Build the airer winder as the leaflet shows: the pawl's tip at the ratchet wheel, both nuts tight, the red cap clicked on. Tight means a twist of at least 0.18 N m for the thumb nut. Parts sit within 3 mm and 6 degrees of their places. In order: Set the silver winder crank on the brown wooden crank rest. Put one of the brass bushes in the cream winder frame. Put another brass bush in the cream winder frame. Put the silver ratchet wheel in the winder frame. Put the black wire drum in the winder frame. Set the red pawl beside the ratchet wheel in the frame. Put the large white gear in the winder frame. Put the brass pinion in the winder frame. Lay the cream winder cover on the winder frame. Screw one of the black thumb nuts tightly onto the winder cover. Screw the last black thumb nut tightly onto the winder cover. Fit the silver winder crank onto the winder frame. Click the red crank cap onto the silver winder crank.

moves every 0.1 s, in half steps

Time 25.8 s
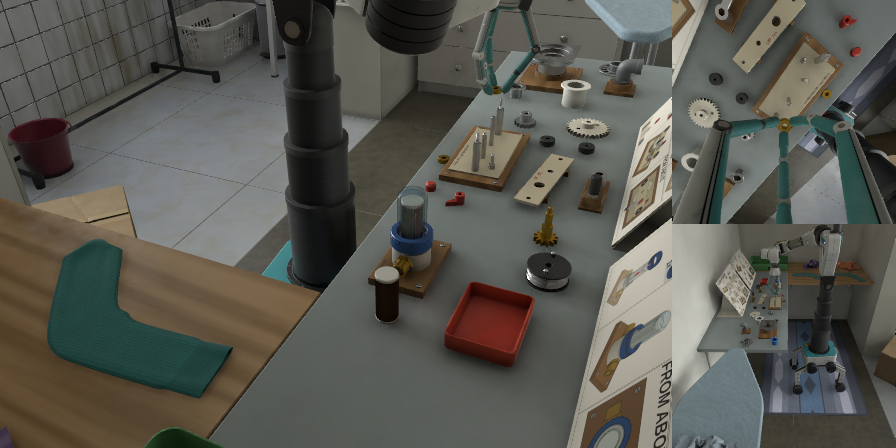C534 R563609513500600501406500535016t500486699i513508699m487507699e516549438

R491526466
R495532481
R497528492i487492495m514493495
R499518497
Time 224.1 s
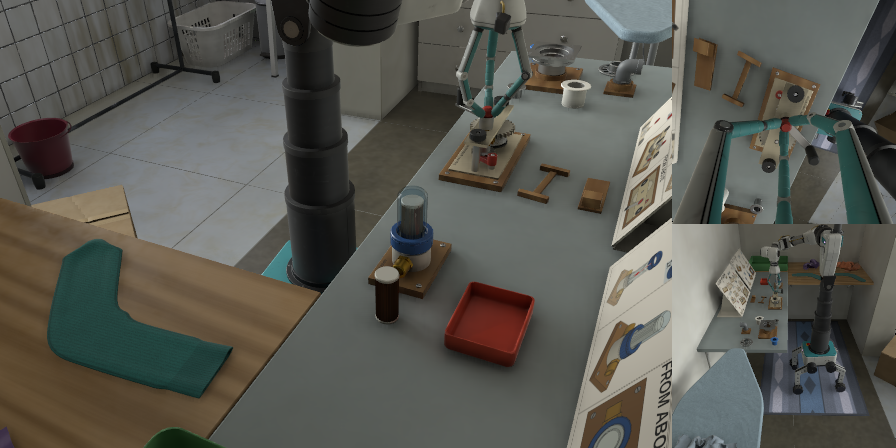C534 R557612496500600500421500561011t500490697i513507698m491505698e502542427

R497500501500500500500
R497494501
R497488501
hold
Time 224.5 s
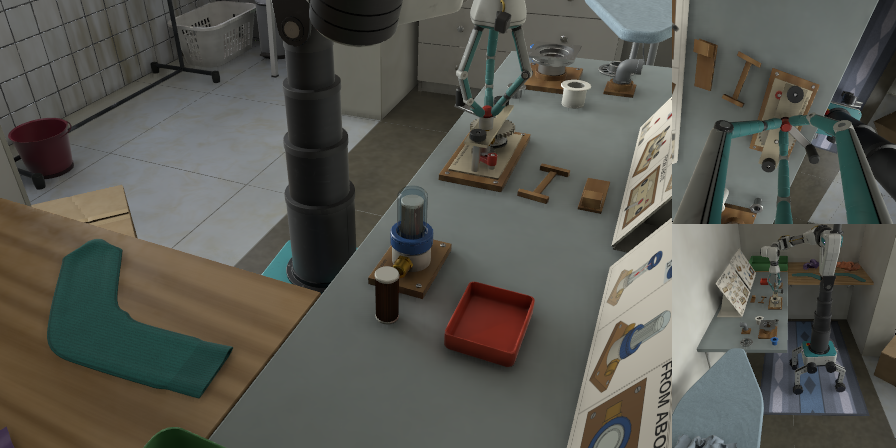C534 R557611496500600500421500561011t500490697i513507698m491505698e502542427

hold
hold
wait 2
R500502504
R500508504
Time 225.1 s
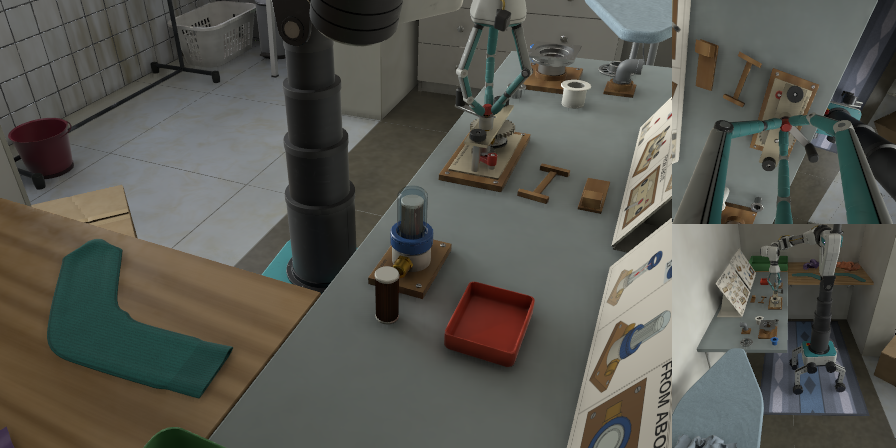C534 R557610496500600500421500561011t500490697i513507698m491505698e502541427

R498514504
R498516504
R499516502
R499520502i473485488m526488488
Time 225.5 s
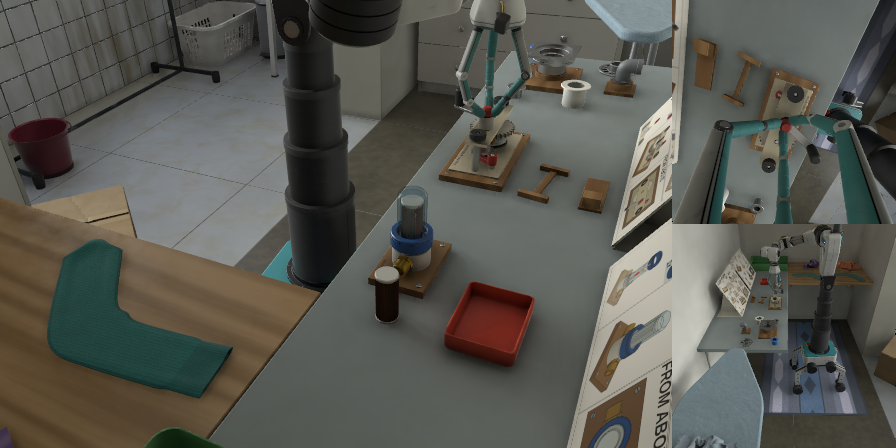C534 R557612496500600500421500561011t500490697i513507698m491504698e502542427

hold
Ri473486489m525487488
hold
hold
R497514501
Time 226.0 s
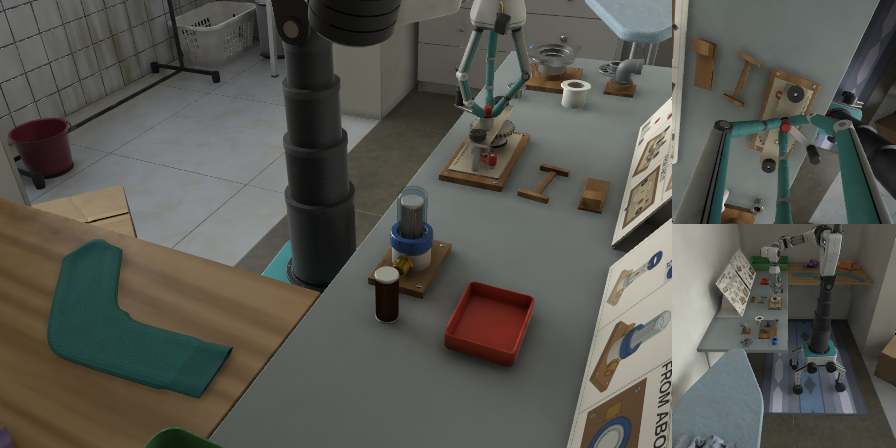C534 R557612496500600500421500561011t500490697i513506697m491504697e502542427

R497508501
R497502501
R499496502
R498492504
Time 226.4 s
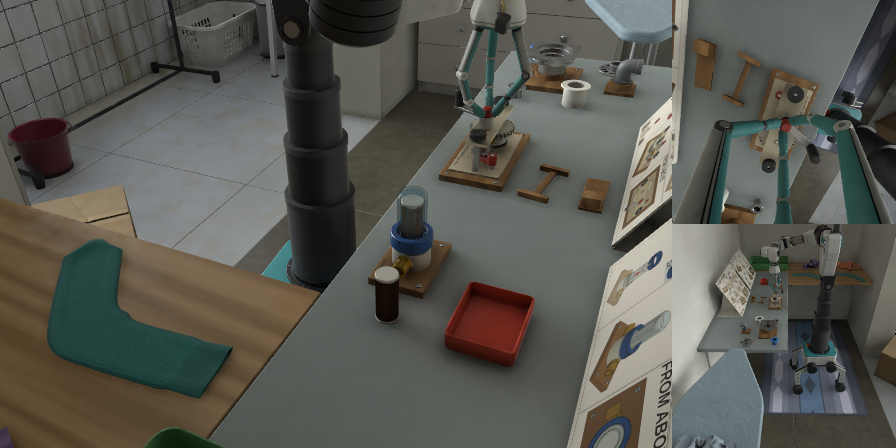C534 R557611496500600500421500561011t500490697i513507698m491504697e502542427

R498490504
hold
hold
hold
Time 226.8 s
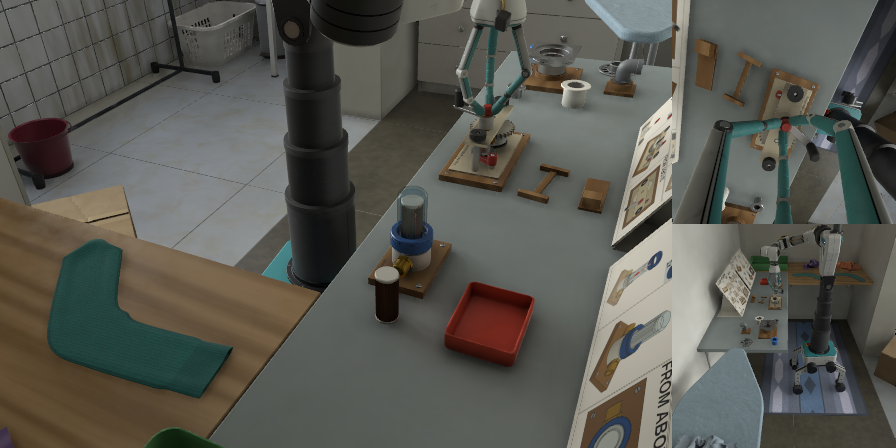C534 R557610496500600500421500561011t500490697i513507698m491504698e502542427

R499496502i473484488m525487489
hold
hold
R498504504
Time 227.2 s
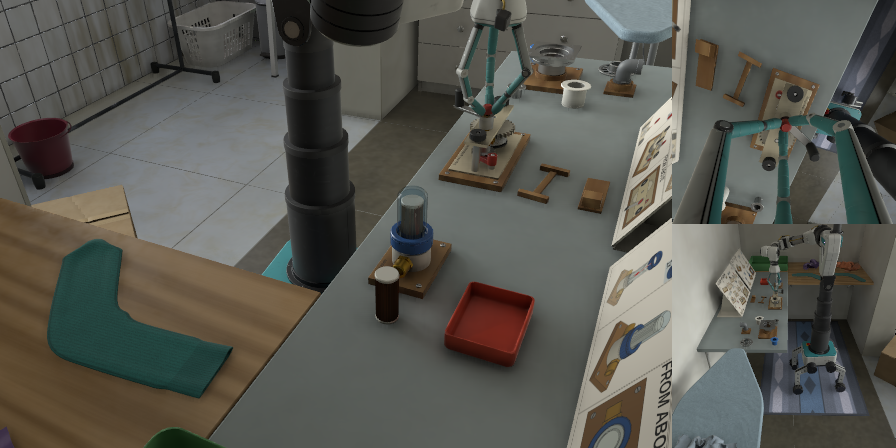C534 R557610496500600500421500561011t500490697i513507698m490504698e502542427

R498510504
R498516504m526486488
R499516502
R499520502
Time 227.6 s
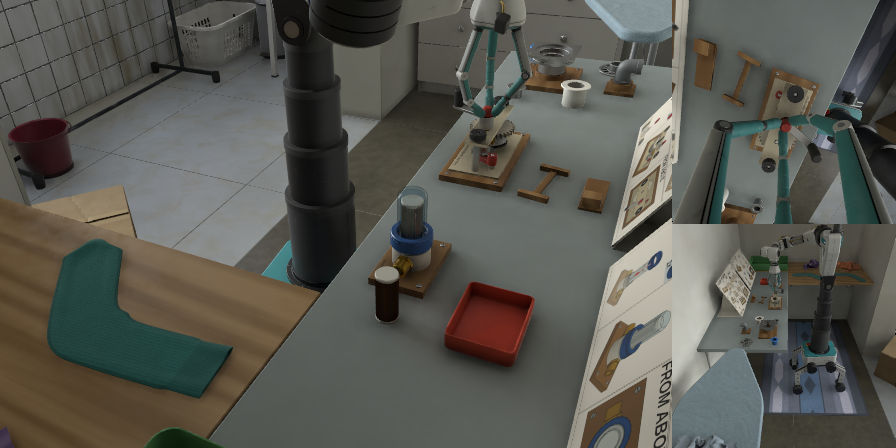C534 R557611496500600500421500561011t500490697i513506698m490504698e502542427

R499524502
R499524502i473486489
hold
hold
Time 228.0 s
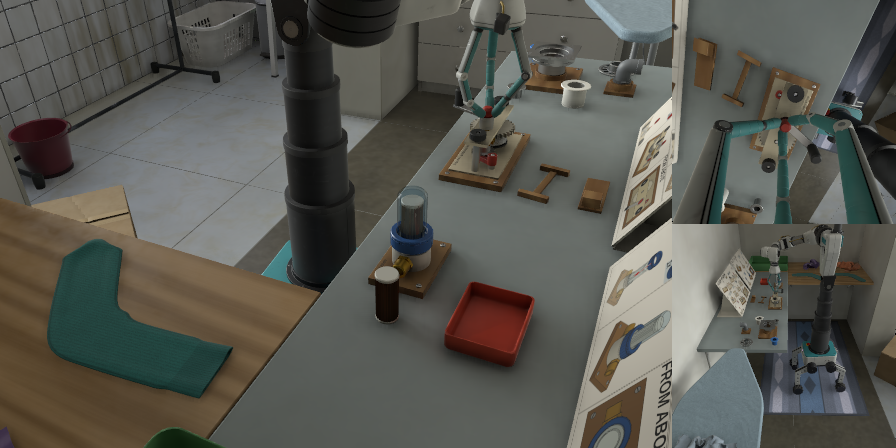C534 R557612496500600500421500561011t500489697i513506697m490503697e502542427

R497518501
R497510501
R497504501
R499498502
R499494502
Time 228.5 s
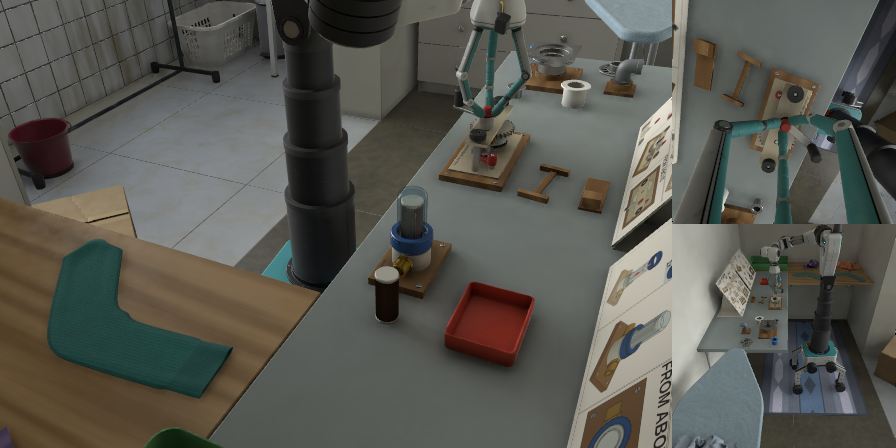C534 R557611496500600500421500561011t500489697i513506698m490504698e502542427

R498490504
R498490504
hold
Ri474483488
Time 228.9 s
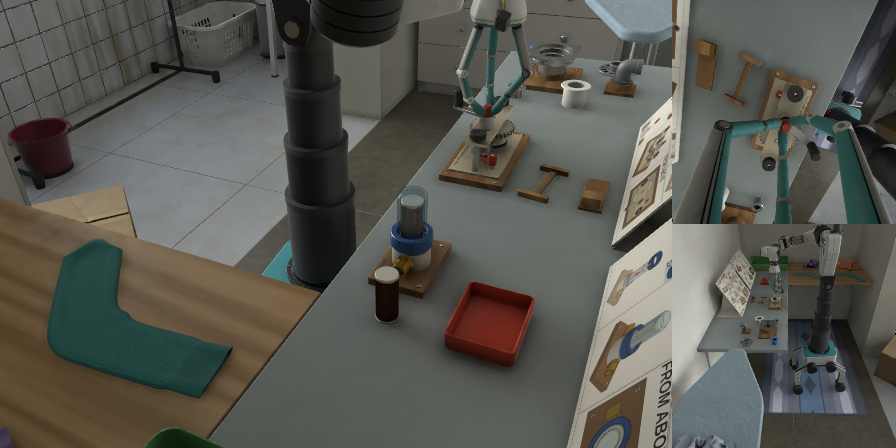C534 R557610496500600500421500561011t500490697i513507698m490503698e502542427

hold
hold
R499504502
R499508502
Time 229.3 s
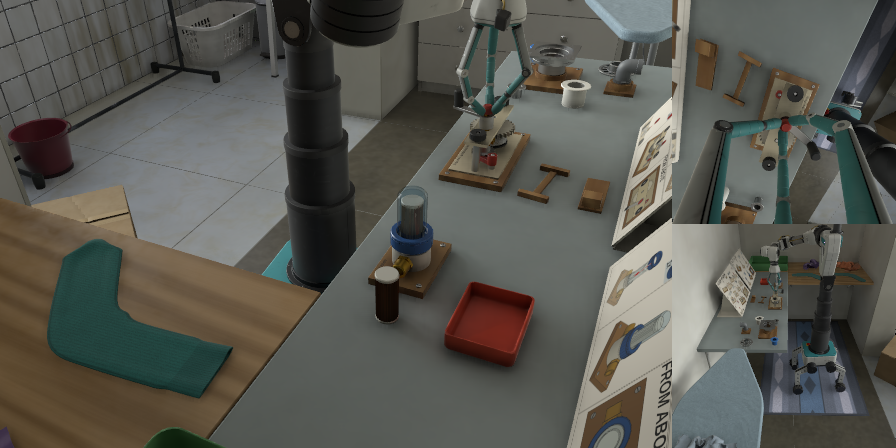C534 R557610496500600500421500561011t500490697i513507698m490504698e502542427

R499512502e492498494
R499514502
R498516504
R498520504
